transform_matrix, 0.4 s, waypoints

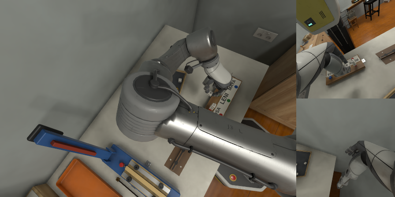R 623 -41 461, 0 0 -100, 100 0 0, 104, tips 9 -10 133, 25 112 135, 7 113 135, -11 113 131. L 402 146 158, -3 14 -99, 95 31 2, 3, tips 16 -37 134, 17 -65 136, 7 -48 70, -11 -45 62. Camera 331 442 778, 34 -12 -93, -63 -77 -13
right matrix: 0.000 1.000 -0.003 0.623 1.000 0.000 -0.001 -0.041 -0.001 -0.003 -1.000 0.461; gripper: 0.104; thumb: 0.009 -0.010 0.133; index: 0.025 0.112 0.135; middle: 0.007 0.113 0.135; ring: -0.011 0.113 0.131
left matrix: -0.306 0.952 -0.028 0.402 0.942 0.306 0.139 0.146 0.141 0.016 -0.990 0.158; gripper: 0.003; thumb: 0.016 -0.037 0.134; index: 0.017 -0.065 0.136; middle: 0.007 -0.048 0.070; ring: -0.011 -0.045 0.062

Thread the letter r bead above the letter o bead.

right matrix: 0.000 1.000 -0.001 0.624 1.000 0.000 -0.001 -0.041 -0.001 -0.001 -1.000 0.461
left matrix: -0.314 0.949 -0.039 0.360 0.938 0.317 0.138 0.152 0.143 0.007 -0.990 0.151; gripper: 0.000; thumb: 0.017 -0.044 0.132; index: 0.018 -0.058 0.134
